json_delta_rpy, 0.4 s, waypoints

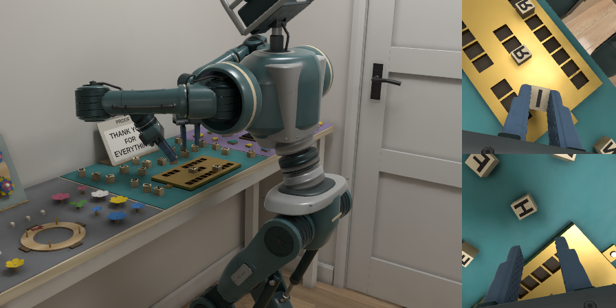R 417 -97 64, -1 0 -100, -51 -86 1, 36. L 342 86 80, -42 -37 -83, -66 75 0, 19. Base. Camera -713 1284 609, 54 -78 -31, -82 -57 0

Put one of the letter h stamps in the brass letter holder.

{"right": {"position": {"x": 35.8, "y": -12.9, "z": -14.5}, "rotation": {"roll": -0.4, "pitch": 0.0, "yaw": 14.0}}, "left": {"position": {"x": -69.3, "y": -27.2, "z": -18.1}, "rotation": {"roll": -0.1, "pitch": 0.5, "yaw": -36.9}, "grip": 0.08}, "base": {"forward": -0.2, "left": 0.0, "turn_left": 0.0}}
